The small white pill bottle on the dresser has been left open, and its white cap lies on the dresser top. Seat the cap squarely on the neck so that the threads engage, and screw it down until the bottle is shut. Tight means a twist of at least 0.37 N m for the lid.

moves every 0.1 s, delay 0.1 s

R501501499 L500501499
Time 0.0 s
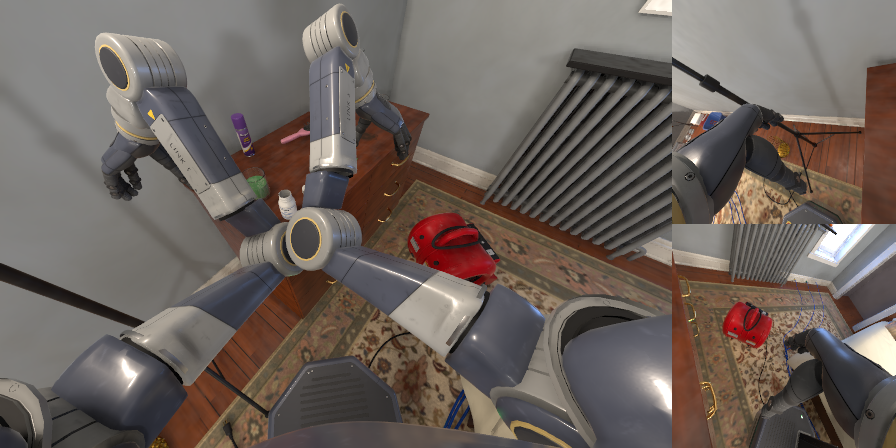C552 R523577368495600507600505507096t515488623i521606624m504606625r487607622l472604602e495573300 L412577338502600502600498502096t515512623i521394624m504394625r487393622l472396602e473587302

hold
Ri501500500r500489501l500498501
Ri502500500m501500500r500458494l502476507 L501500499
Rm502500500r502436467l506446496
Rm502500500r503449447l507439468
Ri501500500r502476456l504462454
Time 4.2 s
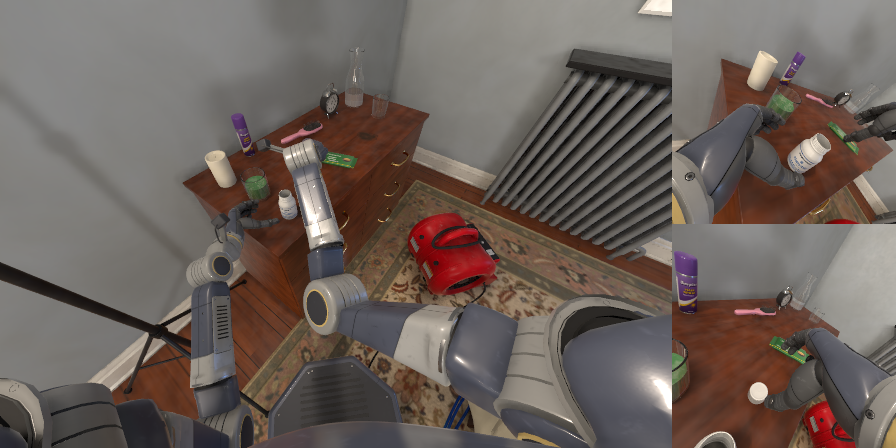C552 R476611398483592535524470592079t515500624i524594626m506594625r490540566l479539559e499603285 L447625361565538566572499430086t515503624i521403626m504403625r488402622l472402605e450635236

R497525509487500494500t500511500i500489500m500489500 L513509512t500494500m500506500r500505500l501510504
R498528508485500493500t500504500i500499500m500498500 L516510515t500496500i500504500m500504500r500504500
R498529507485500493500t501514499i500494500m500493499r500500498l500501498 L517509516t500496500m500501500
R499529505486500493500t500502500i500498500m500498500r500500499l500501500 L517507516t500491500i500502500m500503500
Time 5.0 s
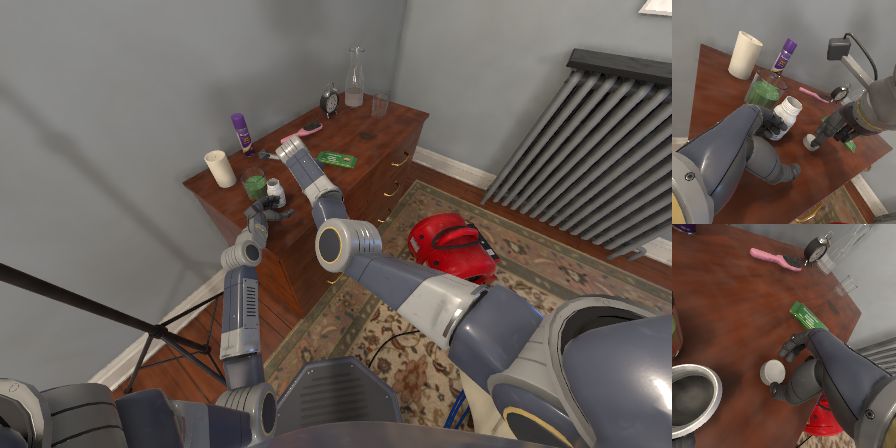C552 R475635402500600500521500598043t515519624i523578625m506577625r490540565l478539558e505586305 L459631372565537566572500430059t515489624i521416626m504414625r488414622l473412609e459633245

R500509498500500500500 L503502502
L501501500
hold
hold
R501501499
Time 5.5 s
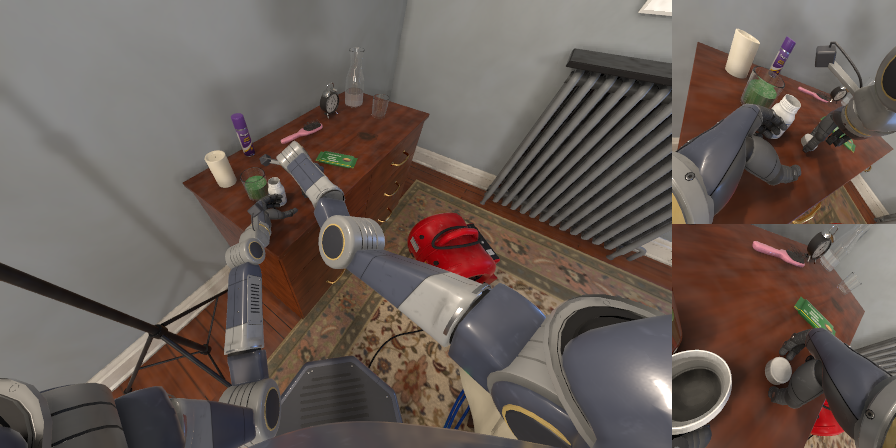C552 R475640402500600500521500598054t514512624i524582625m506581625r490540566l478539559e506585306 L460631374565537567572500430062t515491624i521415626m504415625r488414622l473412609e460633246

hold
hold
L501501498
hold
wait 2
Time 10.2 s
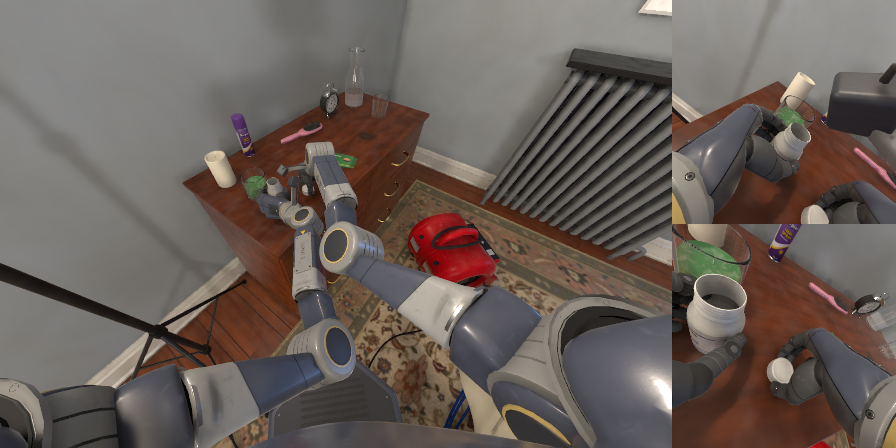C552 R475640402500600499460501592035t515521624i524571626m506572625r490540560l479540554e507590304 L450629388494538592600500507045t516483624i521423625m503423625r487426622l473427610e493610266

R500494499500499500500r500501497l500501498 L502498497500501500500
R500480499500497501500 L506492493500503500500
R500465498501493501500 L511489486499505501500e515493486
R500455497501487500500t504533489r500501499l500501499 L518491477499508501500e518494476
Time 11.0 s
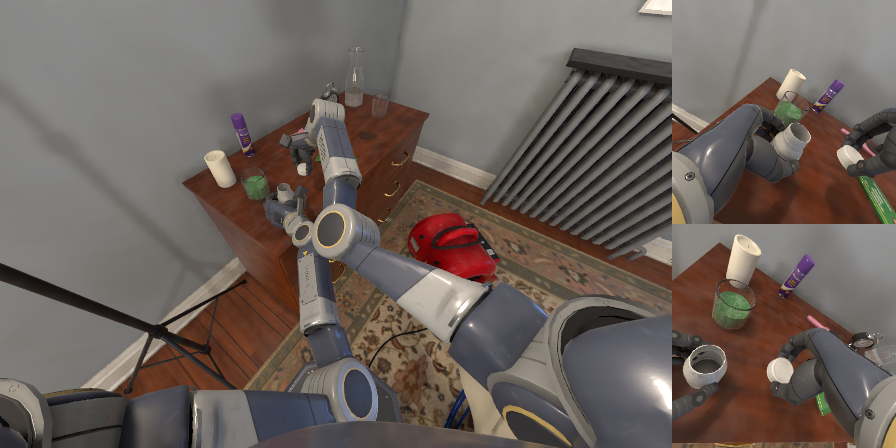C552 R473613399499600500435499576035t515521624i524571625m506572625r490542556l478542551e504580306 L462626375509540591599502490045t516483624i520423625m503423625r487426622l473427610e500609251

R485487455499481500500 L508510491e500502491
R485499452499481499500 L503510496500501500500e498502497
R487506457499483499500 L500508499e498501500
R490509467499487500500 L500504499e501499502
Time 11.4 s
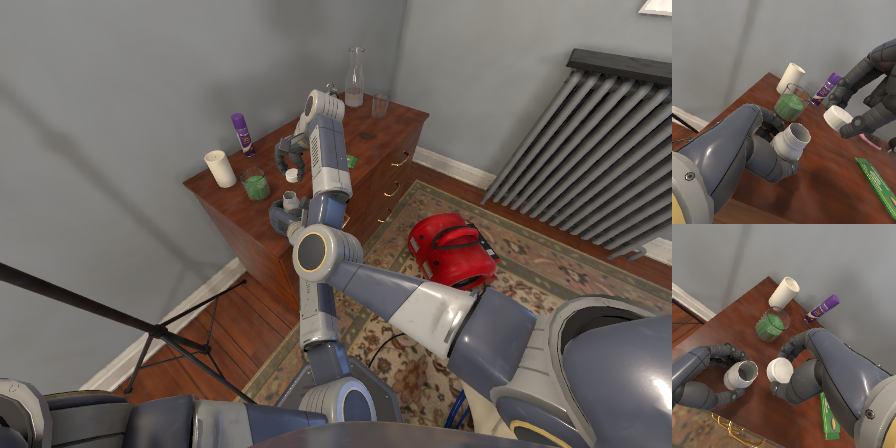C552 R467608380500600501416500555035t515521624i524571625m506572625r489542556l478542551e496583298 L465629372512540591599502486045t516483624i520423625m503423625r488426622l473427610e499612245

R493508478499482500500 Le503497502
R497505490499466499500 Lt499468491m501511497
R500502498499458499500
R501501500499464500500
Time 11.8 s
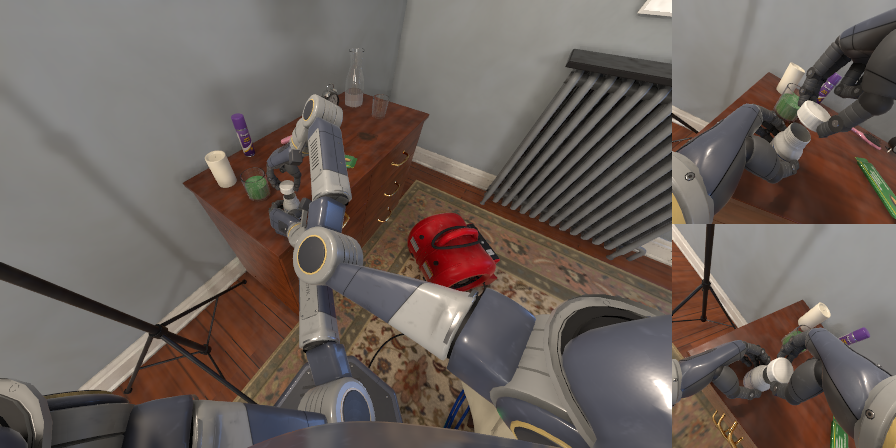C552 R465610373501600500402501518035t515521624i524571625m506572625r489542556l478542551e496584298 L465630372512540591599502486045t516483624i521423625m504423625r488426622l473427610e499612245

R501501500500471501500
R500500499500474501500
R500500499500479500500
R501501499500489500500
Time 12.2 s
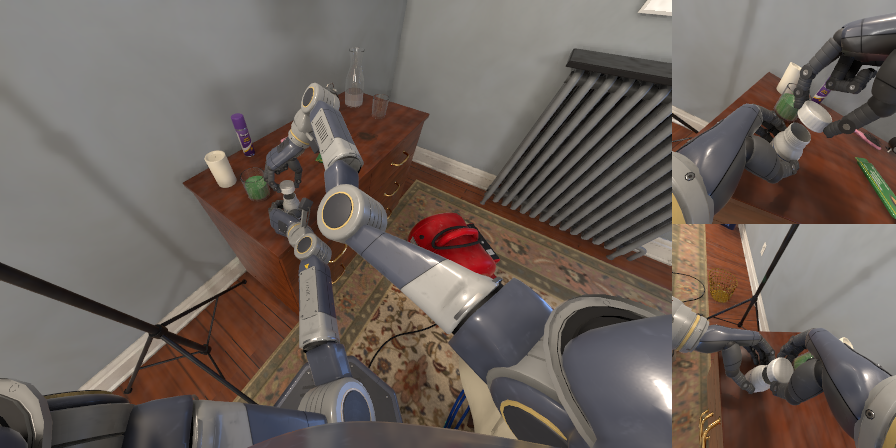C552 R465610373500600500403500477035t515521624i524571625m506572625r489542556l478542551e506573310 L465630372512540591599502486045t516483624i521423625m504423625r488426622l473427610e499612245

hold
hold
hold
hold
R498510497502500494500
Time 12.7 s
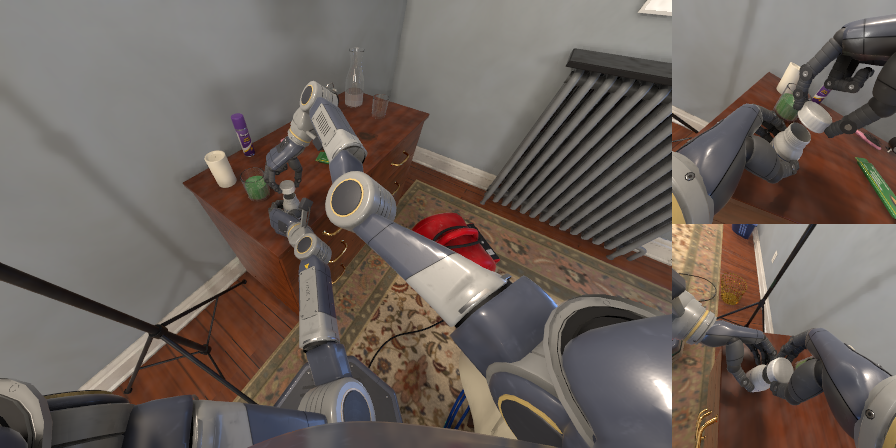C552 R465610373500600500405500468035t515521624i524571625m506572625r489542556l478542551e510569313 L465630372512540591599502486045t516483624i521423625m504423625r488426622l473427610e499612245

R496519496504500488500
R496517497503500491500
R499508498
R503503500
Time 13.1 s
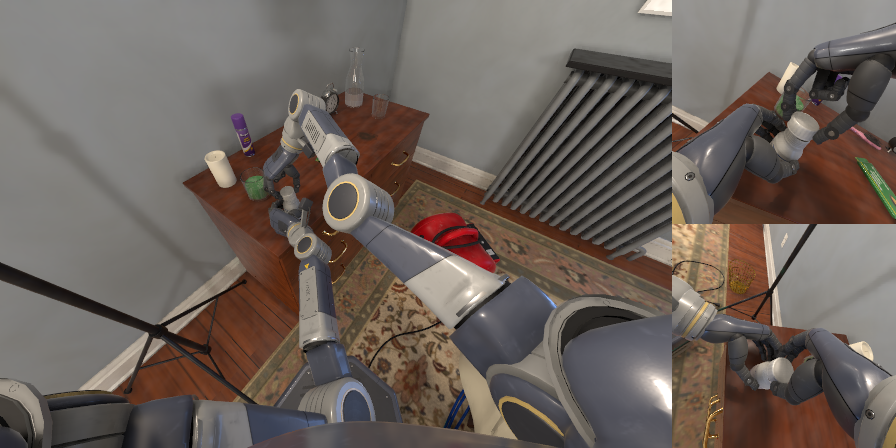C552 R464615372512599503406512468035t515521624i524571625m506572625r489542556l478542551e509570313 L465629372512540591599502486045t516483624i521423625m504423625r488426622l473427610e499612245

R505503500500500503500
R505504500498500507500
R504505499497500510500
R503503500497500507500
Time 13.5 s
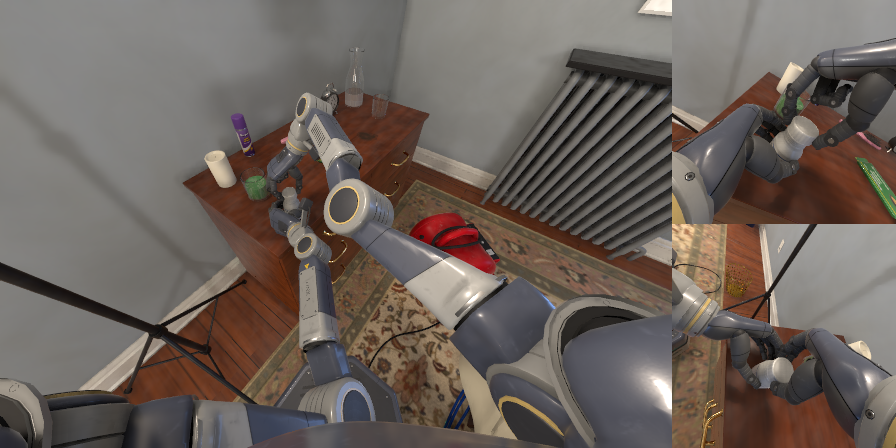C552 R465617373505600501405505468035t515521624i524571626m506572625r489542556l478542551e509572312 L465629372512540591599502486045t516483624i521424625m504423625r488426622l473427610e499612245

hold
Lt498467491
hold
R500502499
R499505498
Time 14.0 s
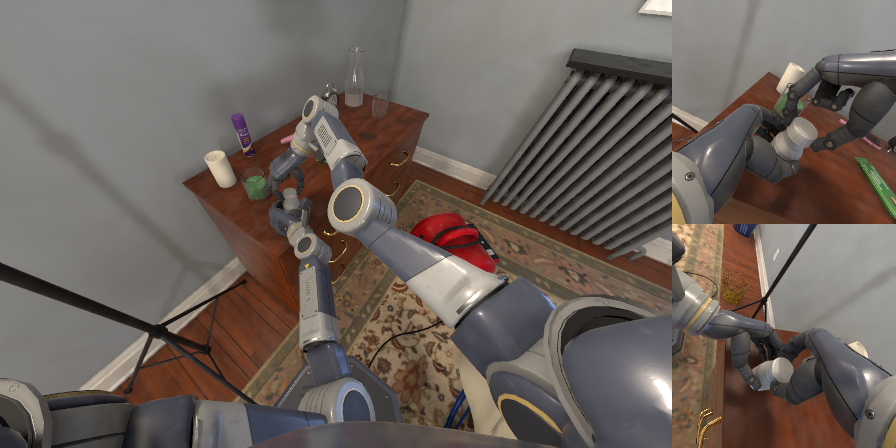C552 R465617373501600499405501468035t515521624i524571626m506572625r489542556l478542551e511573313 L465629372512540591599502486045t515483624i521424625m504423625r488426622l473427610e499612245

R498508498500504500500
R498506499500520500500
R499502499501537500500
R499503498501545500500
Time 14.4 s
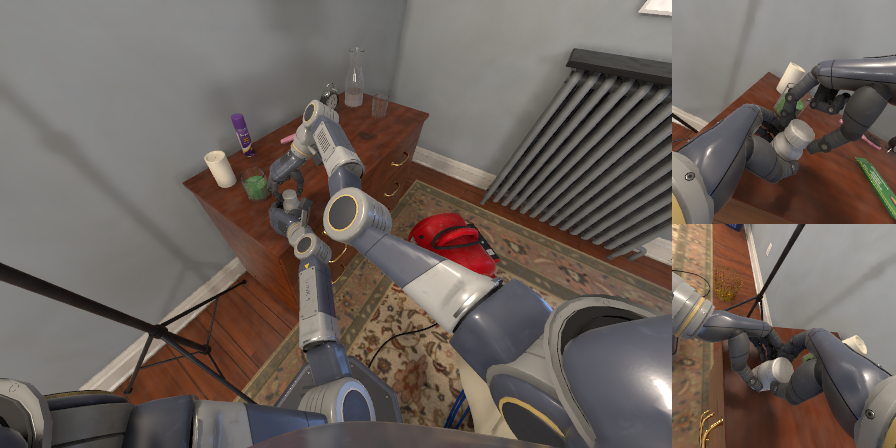C552 R465619373501600499402500480035t516521624i524571625m506572625r489542556l478542551e507578309 L464630372512540591599502486045t515483624i521424625m504423625r488426622l473427610e499612245

R500503499500541500500e477523464
R500502499500524500500e482503479
R500502499500509500500e487492490
R500502499500508500500e488491491
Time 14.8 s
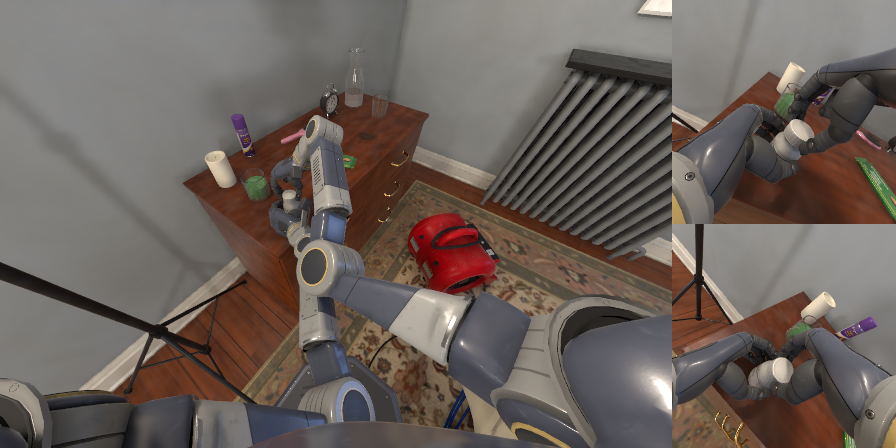C552 R465619373500600500406500533035t515521624i524571625m506572625r489542556l478542551e496589295 L465630372512540591599502486045t515483624i521424625m504423625r488426622l473427610e499612245

R500502499500508499500e490492492
R499503499500517499500e487495485
R499503499500534500500e482500473
R500503499500544500500t505533489r500501500e481501465
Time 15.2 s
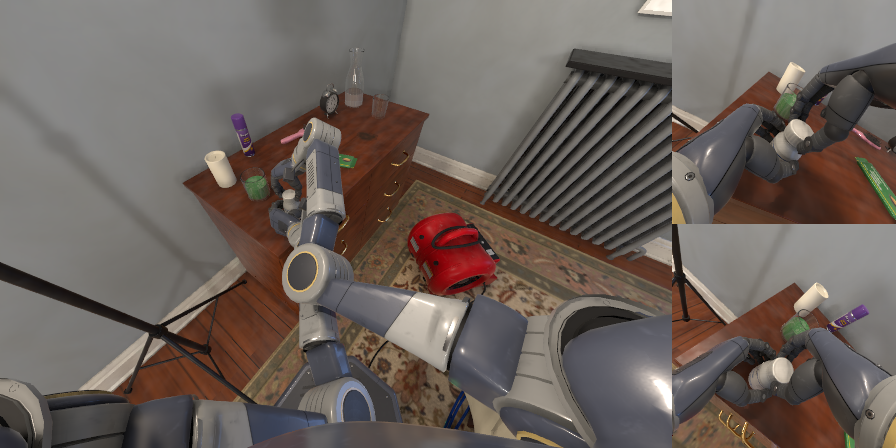C552 R465619373500600499410500544035t515521624i524571625m506572625r489542556l478542551e491587289 L465630372512540591599502486045t515483624i521424625m504423625r488426622l473427610e499612245

R500504499500547499500e483499467
R500504499500548499500
R500504499500547500500e493500482
R500504499500547500500
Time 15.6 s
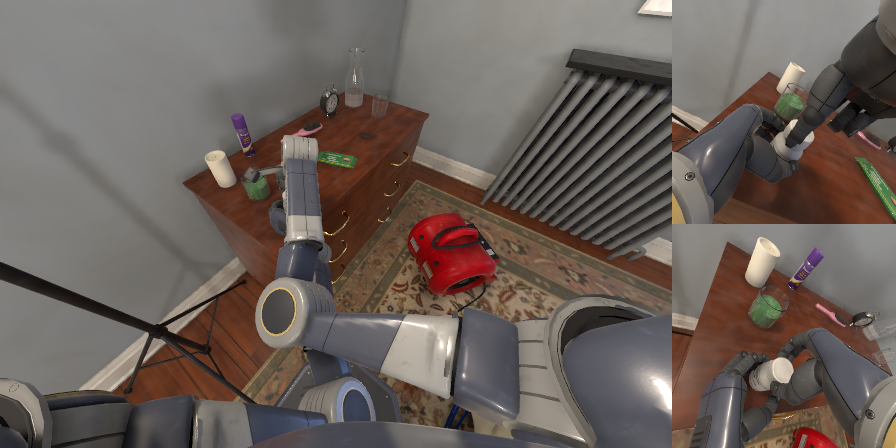C552 R465619373499600499463501593035t515521624i524571625m506572625r490543556l478542551e484588276 L465629372512540591599502486045t515483624i521424625m504423625r488426622l473427610e499612245

R500504499500548499500
R500504499499548499500
R500503499499547500500
R500503499500547500500
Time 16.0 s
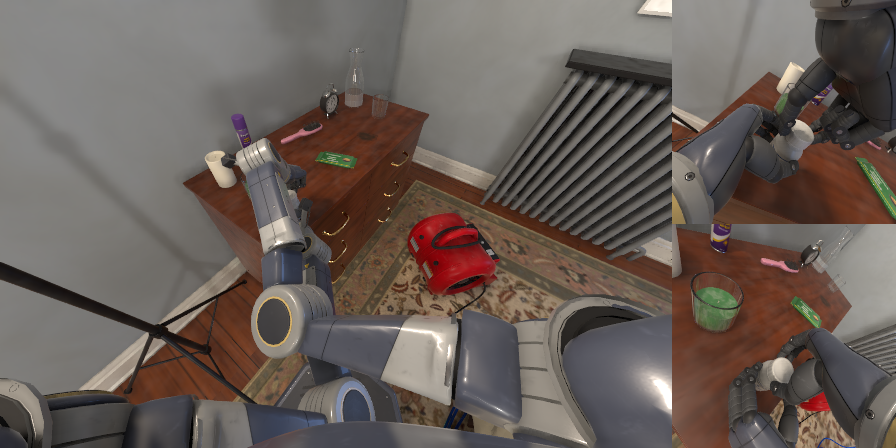C552 R465620373499600499532501595035t516521624i524571625m506572625r490543556l478542551e484586276 L465630372512540591599502486045t515483624i521424625m504423625r488426622l473427610e499612245

R501503499500537499500
R501503499500518499500
hold
hold
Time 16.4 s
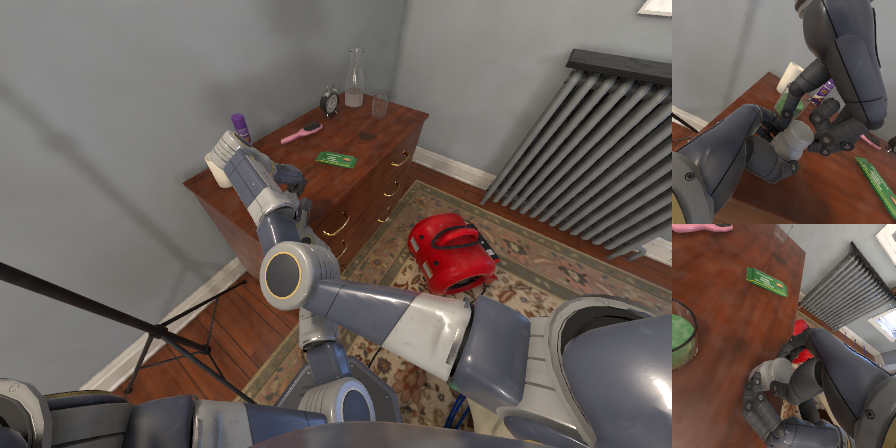C552 R465620373499600500573500568035t516521624i524571625m506572625r490543556l478542551e487578288 L465630372512540591599502486045t515483624i521424625m504423625r488426622l473427610e499612245

R501501499t503525493i499487497m499488496
Rt501509498i499496499m500496499
R501500499500495500500t500499500i500501500m500501500
R501499499500487500500t500498500i500502500m500502500
R500500499500473500500t500497500i500503500m500503500 Lt497467491i500517497
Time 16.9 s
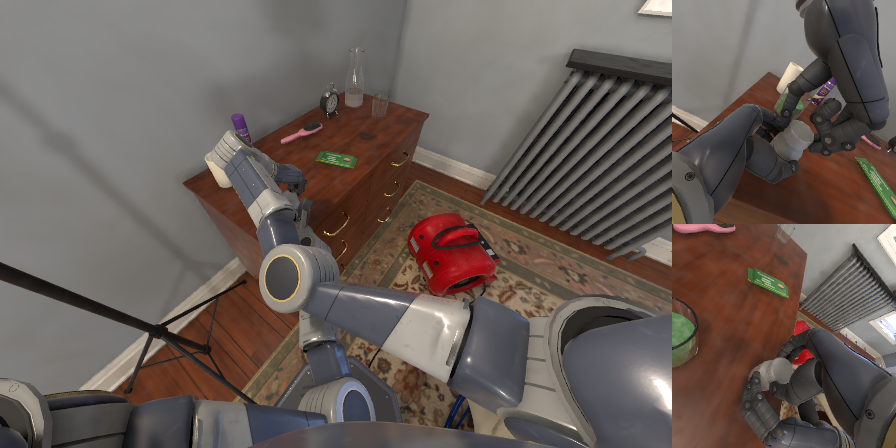C552 R465619373499600500570500571039t517519624i524573626m506573625r490543556l478542551e486578287 L465630372512540591599502486045t515483624i521424625m504423625r488426622l473427610e499612245

R500500499500460500500t499497500i500504500m500504500
R500500499500455500500t499495500i500506500m500506500r500498503l501498502e493511473
R501500499501454500500t499497500i500504500m500503500r500499503l501497503
R501501499501454500500r500498507l500498505
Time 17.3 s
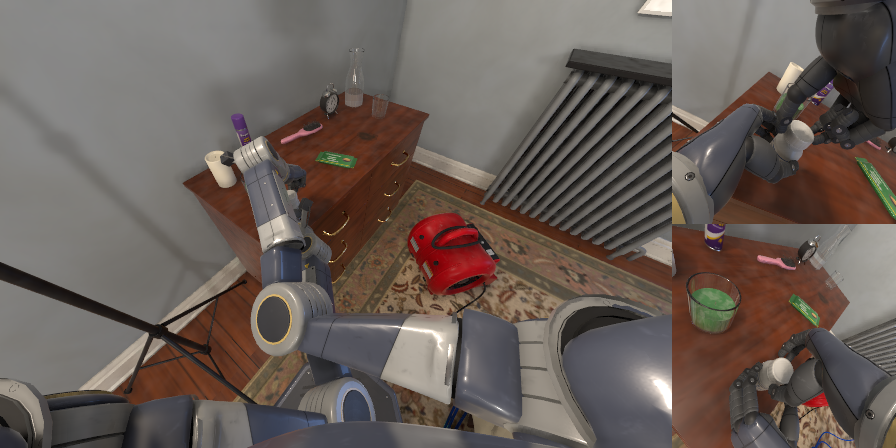C552 R464619373499600499519501598048t516515624i524578626m506579625r490542558l478540552e484586275 L465630372512540591599502486045t515483624i521424625m504423625r488426622l473427610e499612245

R501501500501454500500r500500504
R501500500500453500500r500500503l500500502
R501501500500450499500r500500502l501500502
R501501500500448500500r500500502
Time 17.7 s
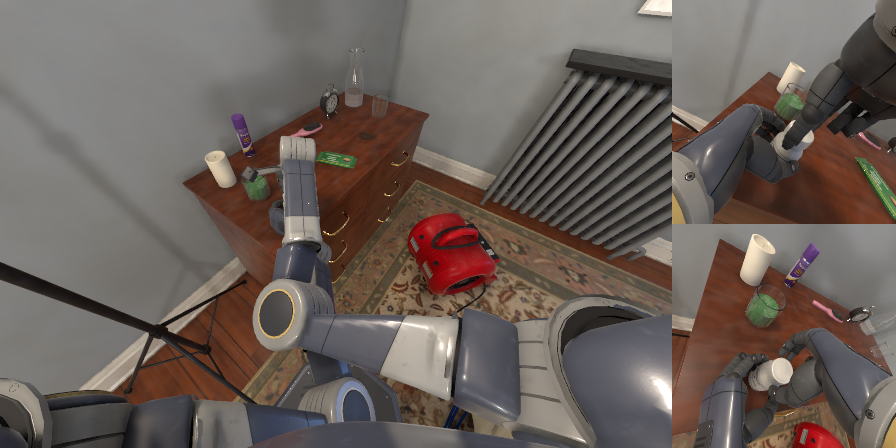C552 R465619373500600499451501587050t516514624i524579626m506579625r490541563l478539556e484587276 L465630372512540591599502486045t515483624i521424625m504423625r488426622l473427610e499612245

R500500499500447500500r500500502l501500502
R500500499500447501500r500500502l500500502e522481546
R501501499499450501500
R501500498499454500500r500499501
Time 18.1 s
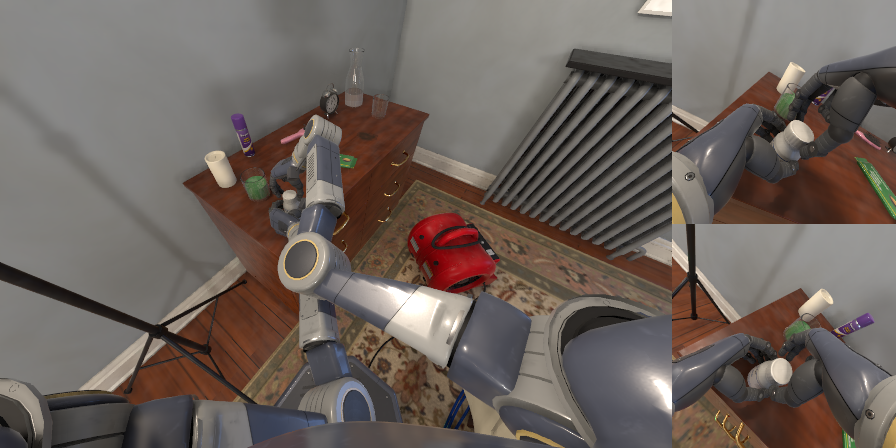C552 R465619373500600500406500535050t516514624i524579626m506579625r490541565l479539559e491582292 L465630372512540591599502486045t515483624i521424625m504423625r488426622l473427610e499612245

R501500498500469500500
R502500498500487500500
hold
hold
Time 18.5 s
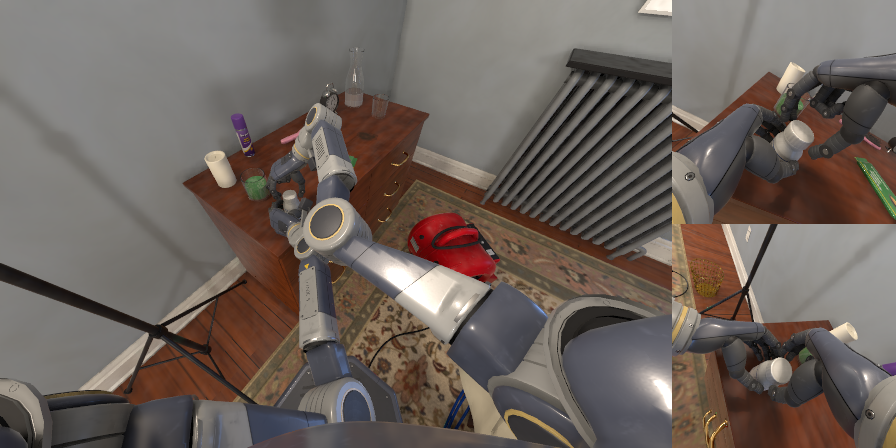C552 R465619373500600500401500489050t516514624i524579626m506579625r490540566l478539559e500576305 L465630372512540591599502486045t515483624i521424625m504423625r488426622l473427610e499612245

hold
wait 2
R500502499
Lt499467491
hold
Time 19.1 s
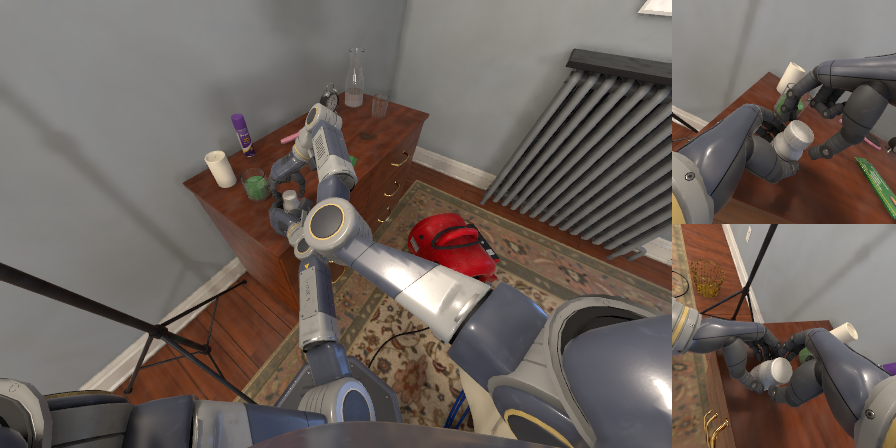C552 R465619373500600500401500490050t516514624i524579626m506579625r490540566l478539559e501576305 L465630372512540591599502486045t515483624i521424625m504423625r488426622l473427610e499612245

hold
R499500499500493500500t499505500i500495500m500495500
R498500499500487500500
R499500499500491500500t500505500i500494500m500495500
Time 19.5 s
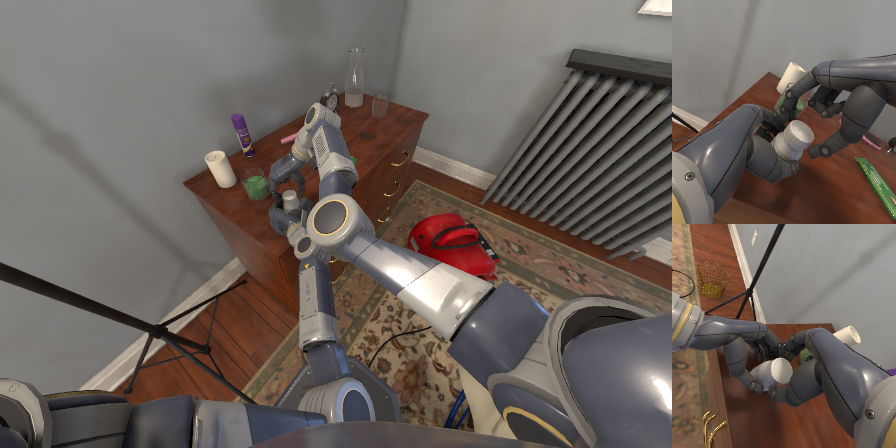C552 R465619373501600499401500483045t515516624i524577626m506576625r490540566l478539559e502576306 L465630372512540591599502486045t515483624i521424625m504423625r488426622l473427610e499612245

Rt500499500i500494500m500495500
R499501498t500499500i500494500m500495500
Ri500494500m500495500
Rt500502500i500499500m501500500
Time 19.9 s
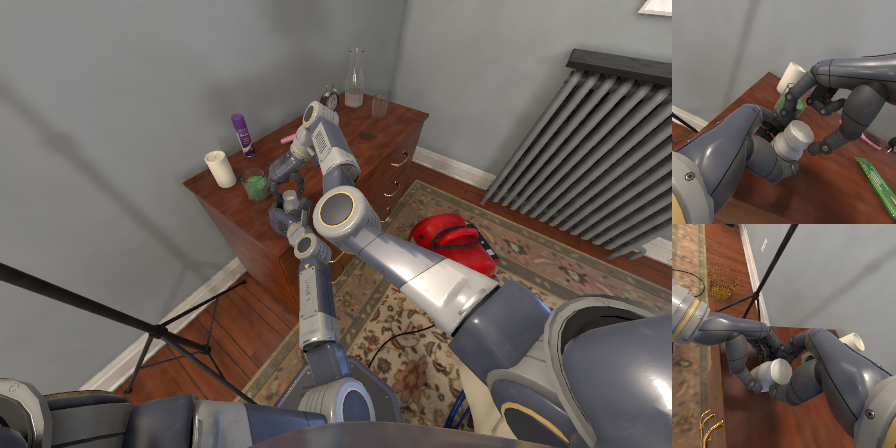C552 R464619373500600500403500478040t515516624i524570626m506571625r490540566l478539559e504574309 L465630372512540591599502486045t515483624i521424625m504423625r488426622l473427610e499612245

Rt501515498i499495499m500496499r500500499l501500499
R501501499500503500500t502527494i498489497m500491497r500500497l501500497
R500503499500520500500t503534490i498484495m499485494
R499504499500537500500i498483495r500500497
R499504499500545499500t503533490i498481495m499483494r500500497l501501497
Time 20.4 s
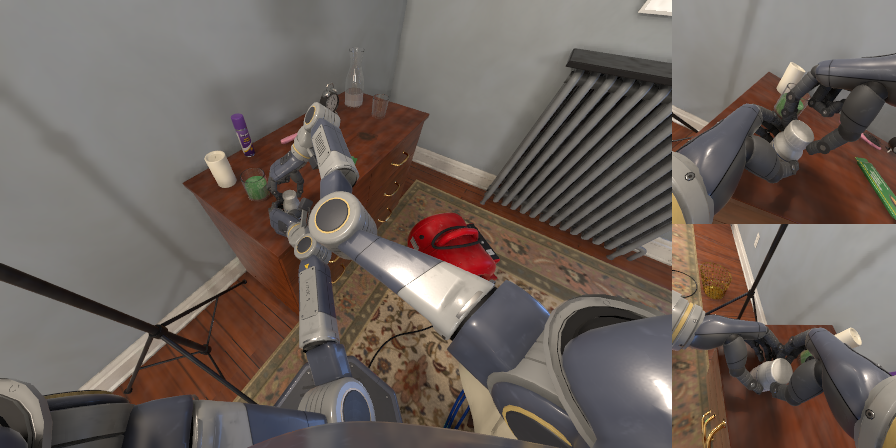C552 R464620373500600499400500490036t515519624i524569626m506570625r490540563l479539557e501577305 L464630372512540591599502486045t515483624i521424625m504423625r488426622l473427610e499612245

R500505499500548499500i497482495
R500505499500548500500t504533490r500500497
R500506499500548500500t506534490r500501497l500500498e482511463
R501506500500548499500e483502465
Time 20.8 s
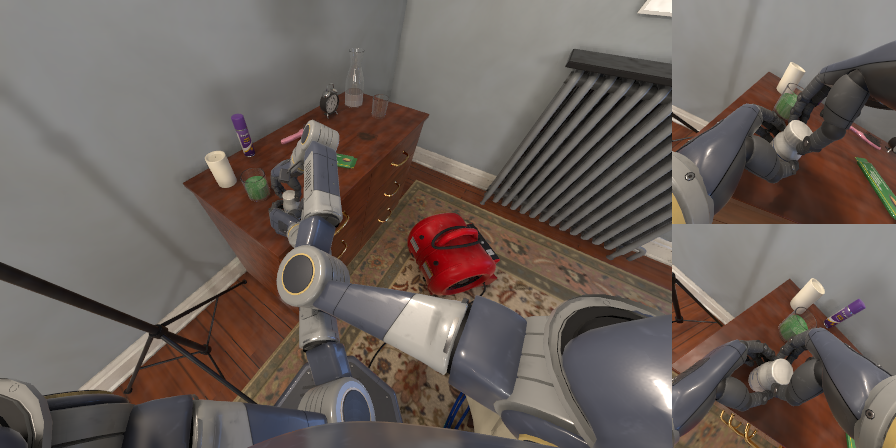C552 R464620373500600499418500557035t513519624i524568626m505569625r490540560l479540554e490587287 L465630372512540591599502486045t515483624i521424625m504423625r488426622l473427610e499612245

R500501500500500500500e500498502 L500501500500500500500
Rm500485494r500501498l500501498
hold
hold
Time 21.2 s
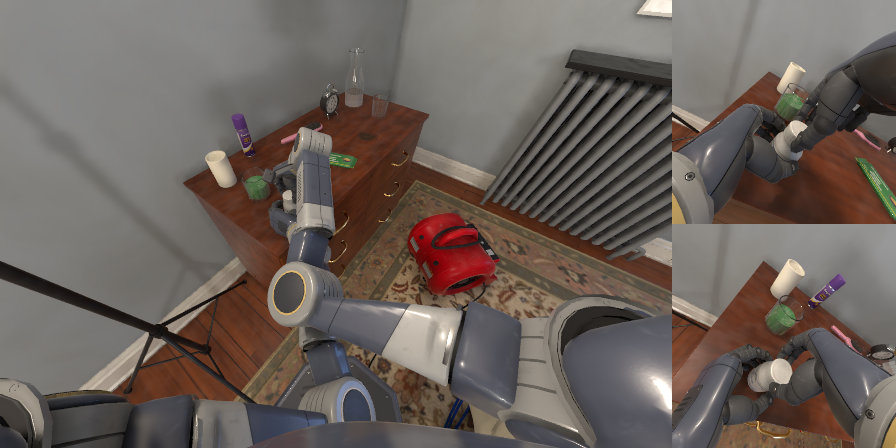C552 R464619374499600499430500571035t517519625i524569626m505569625r490541558l479540552e488588283 L465629372512540591599502486045t515483624i521424625m504423625r488426622l473427610e499612245

Rt502534489m501486495r499501499l500501499
hold
R500502499500508500500
R500503499500520500500e492497485
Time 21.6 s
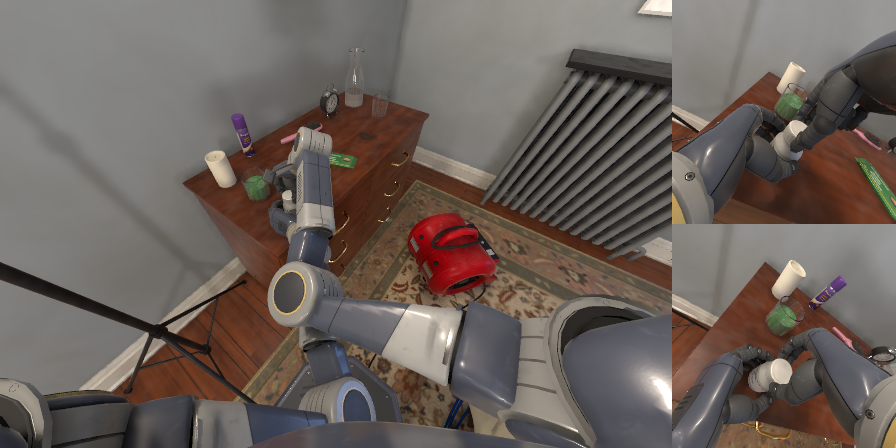C552 R464619374499600499429500571035t516519625i524569626m506569625r490542556l478541551e488588283 L465629372512540591599502486045t515483624i521424625m504423625r488426622l473427610e499612245

R500500499500500500500e500498502 L500500499
hold
hold
L501501500
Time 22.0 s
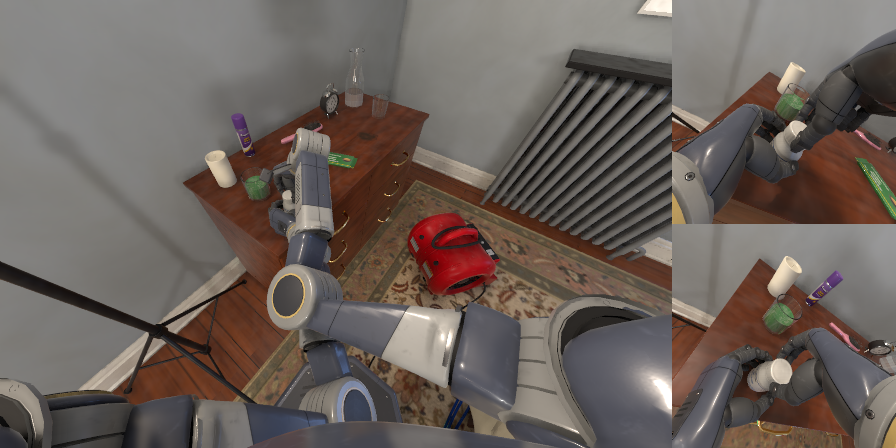C552 R464619374499600499433500574035t516519624i524569626m506569625r489542556l478541551e488588282 L465629372512540591599502486045t515483624i521424625m504423625r488426622l473427610e499611245

hold
hold
R500502499500508500500e496496495
R500504499500521500500e491495486
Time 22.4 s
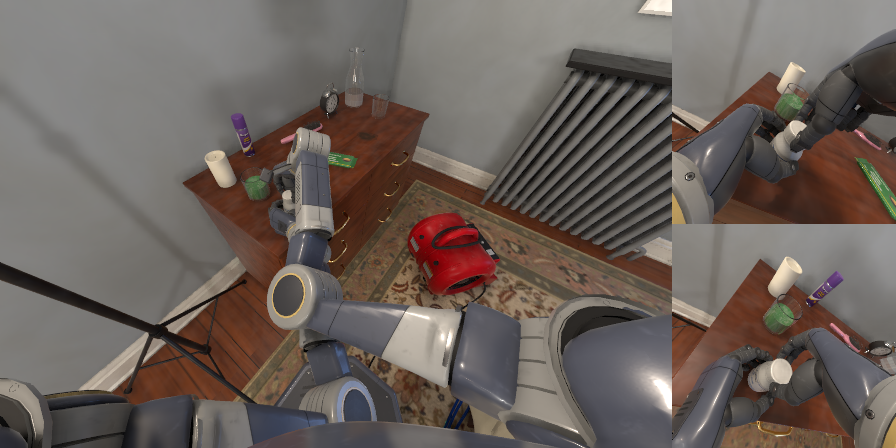C552 R464619374499600499433500574035t516519624i524569626m506569625r489542556l478541551e488588282 L465629372512540591599502486045t515483624i521424625m504423625r488426622l473427610e499611245

R500500499500500500500e500497502
R500500499
hold
hold
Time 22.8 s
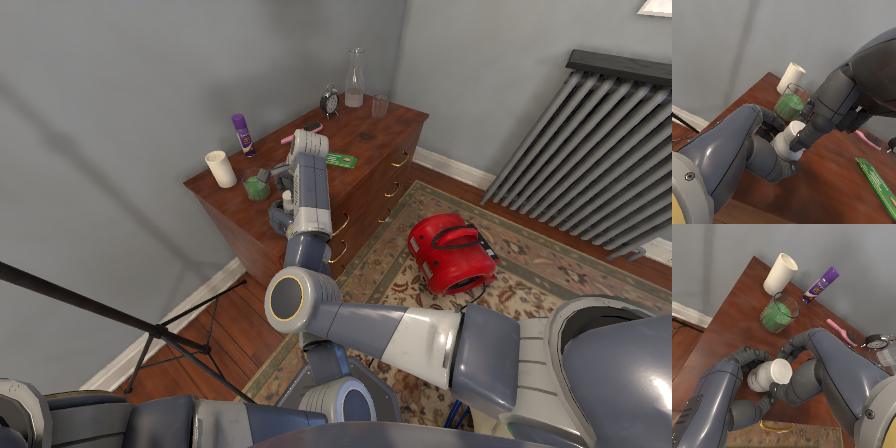C552 R464620374499600499437500577035t516519624i524569626m506569625r489542556l478541551e487588281 L465630372512540591599502486045t515483624i521424626m504423625r488426622l473427610e499612245

L500500499
Lt500467491r500505499
hold
hold
hold
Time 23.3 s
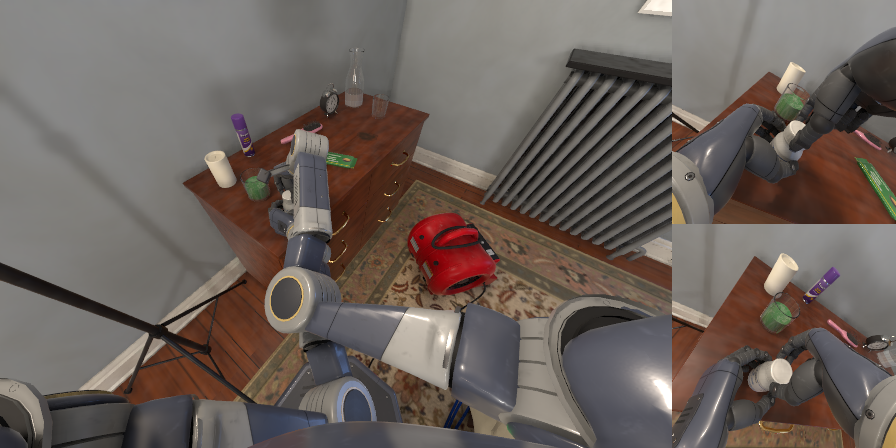C552 R464620373499600499436500577035t516519624i524569626m506569625r489542556l478541551e487588281 L464629372512540591599502486045t515483624i521424625m504423625r487426622l473427610e499612245

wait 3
R501502499500508500500e496496496 L501501499
R500500499500500500500 L500500499
hold
L501501500
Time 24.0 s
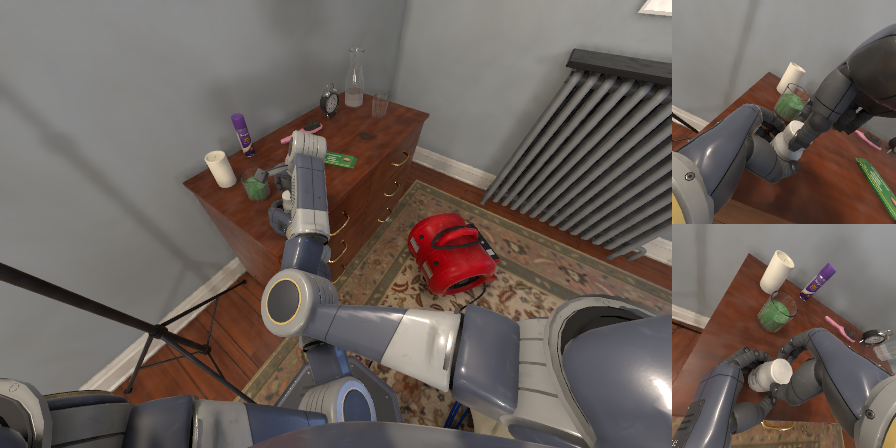C552 R464619373499600499440500580035t515519624i524569626m506569625r489542556l478541551e486587280 L464629372512540591599502486045t515483624i521424626m504423625r487426622l473427610e499612245

hold
hold
hold
R500502499500508500500 Lt501467491
R500500499500500500500
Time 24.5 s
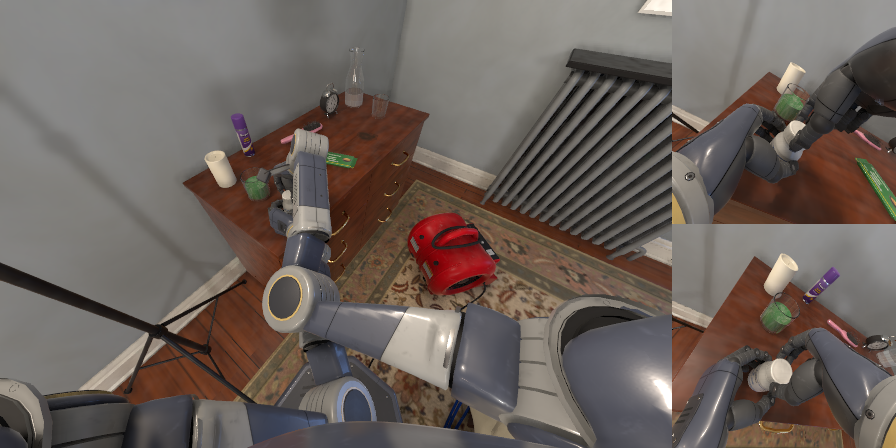C552 R464619374499600499437500577035t516519624i524569626m506569625r489542556l478541551e486587281 L464629372512540591599502486045t515483624i521424625m504423625r487426622l473427610e499612245

hold
hold
hold
hold
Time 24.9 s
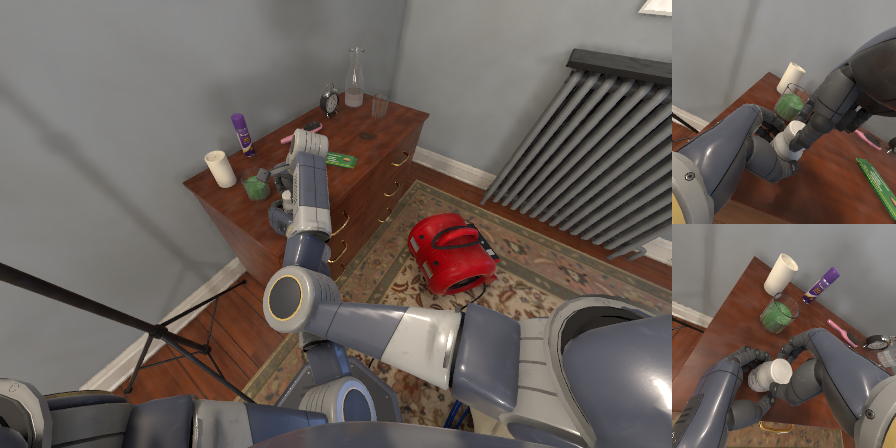C552 R464619373499600499437500577035t516519624i524569626m506569625r489542556l478541551e487587281 L464629372512540591599502486045t515483624i521424625m504423625r487426622l473427610e499612245

Rt502534489
Re496490500
Re492481499
R500500499e491477498
Re491474498
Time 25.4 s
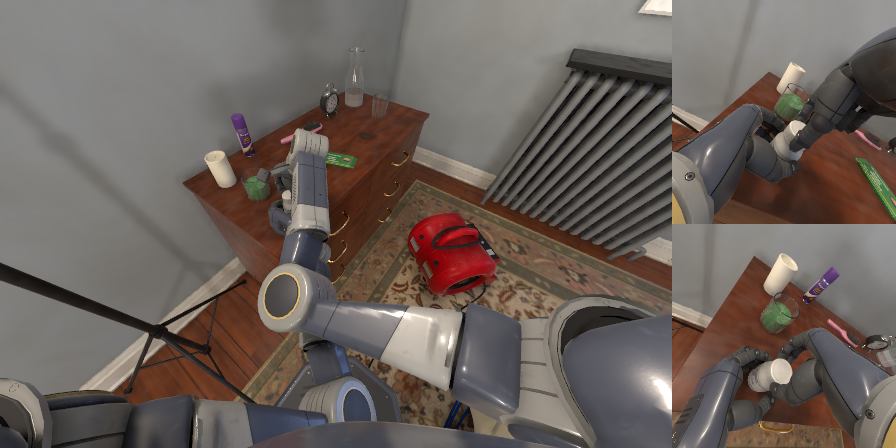C552 R464619374499600499437500577035t515519624i524569626m506569625r489542556l478541551e485584280 L464629372512540591599502486045t515483624i521424626m504423625r487426622l473427610e499612245

Re492473499
Re495479501
hold
hold
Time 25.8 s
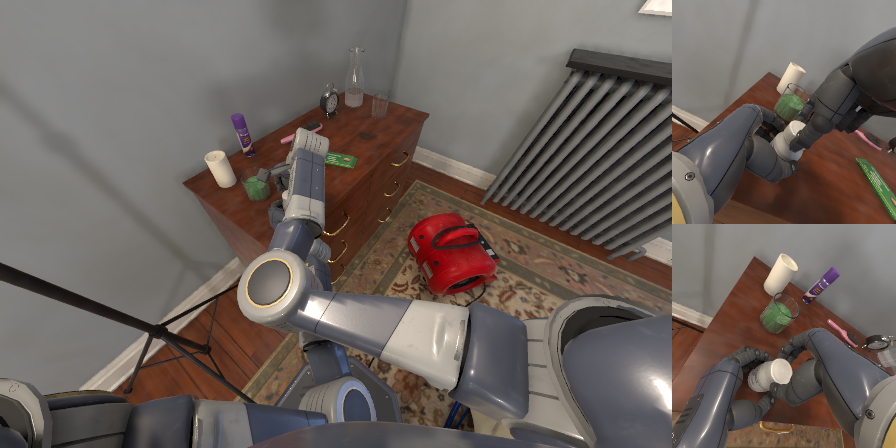C552 R464619374499600499437500577035t515519624i524569626m506569625r489542556l478541551e482574279 L464629372512540591599502486045t515483624i521424626m504423625r487426622l473427610e499612245

R501501499500501500500
R501502499500512500500
R501503499500526500500
R500503498500534499500
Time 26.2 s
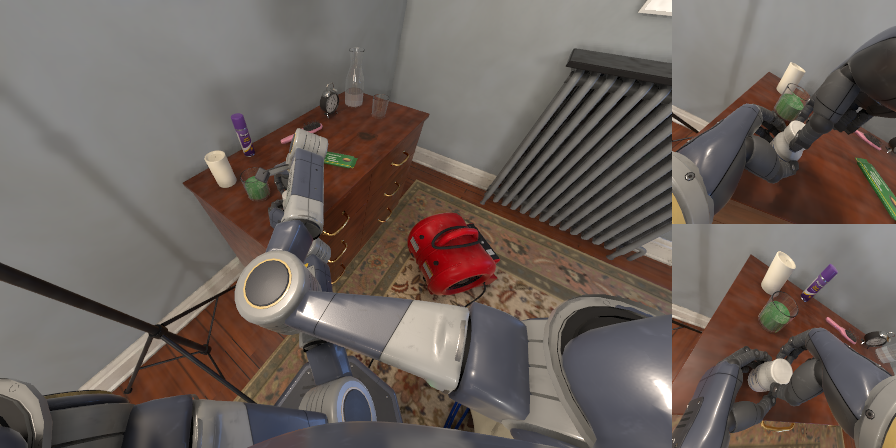C552 R464619374499600499439500579035t515519624i524569626m506569625r489542556l478541551e481575277 L464629372512540591599502486045t515483624i521424626m504423625r487426622l473427610e499612245

R501504499500537499500
R501504499500540500500
R501505499500544500500
R501505499500545499500t507533490m499483494
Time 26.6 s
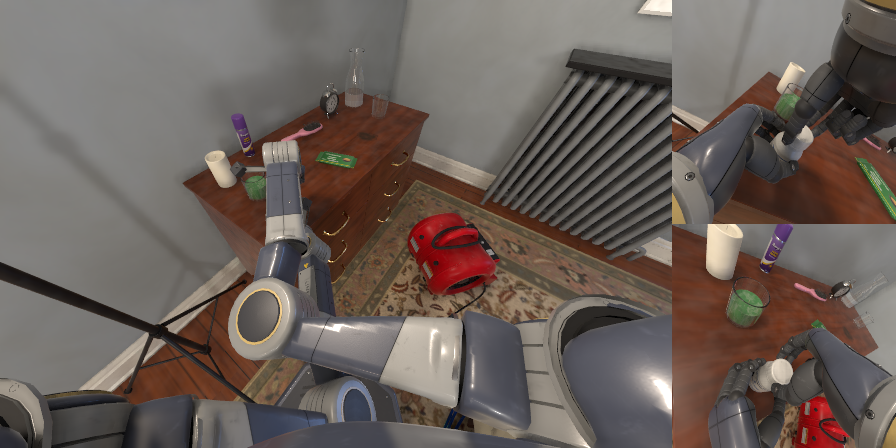C552 R464620374498600500493500600035t512520624i524569626m506570625r489542556l478541551e480579271 L464629372512540591599502486045t515483624i521424626m504423625r487426622l473427610e499612245

R502506499499543499500t512533490 Lt502467490i499518496
R502506499499538500500
R503506499499533500500t519533490m499481493
R503505498499523499500 Lt504468491
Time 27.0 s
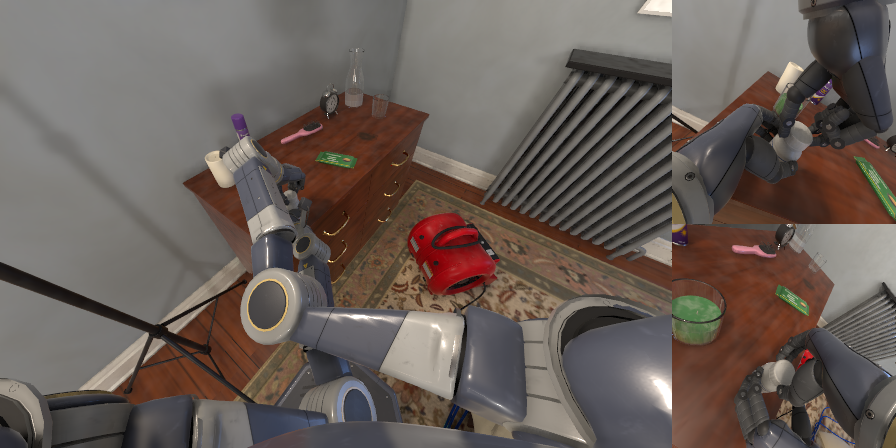C552 R464620374498600501552500586033t503521623i525566625m506571625r489542556l478541551e482579278 L465629372513540591599502485045t513483624i521424626m504423625r487425622l473427610e499611245

R503505498499512499500t523534490
Rt524534489
Rt525534489
Rt523534489m498482493 Lt505470493i499517497
